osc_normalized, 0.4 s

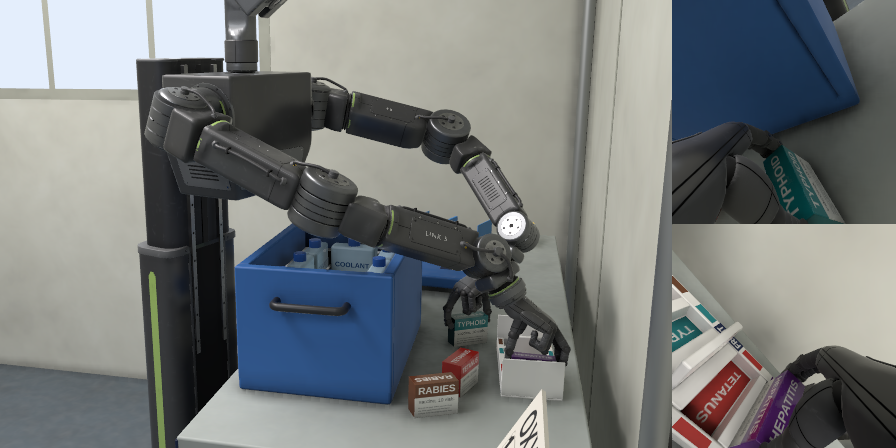R 656 8 58, 0 -12 -99, 94 35 -4, 71, tips 13 -2 105, 20 81 105, 6 80 105, -9 36 47, -18 35 43. L 478 166 49, 1 0 -100, 67 75 1, 69, tips 13 1 104, 20 -81 106, 5 -81 105, -8 -34 51, -18 -33 46. Base. Camera 983 -1183 580, -50 83 -23, 86 52 0

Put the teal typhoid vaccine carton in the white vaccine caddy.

[0.001, -0.024, -0.019, 0.092, -0.002, -0.003, -0.38, 0.000, 0.000, 0.000, 0.000, 0.000, 0.000, 0.000, 0.000, 0.000, 0.000, 0.000, 0.000, 0.000, 0.000, 0.000, 0.000, 0.000, 0.000, 0.000, 0.000, 0.000, -0.36, 0.000, 0.000, 0.000, 0.000, 0.000, 0.000, 0.000, 0.000, 0.000, -0.005, -0.005, -0.022, 0.000, -0.007, -0.011, 0.000, 0.000, 0.000]
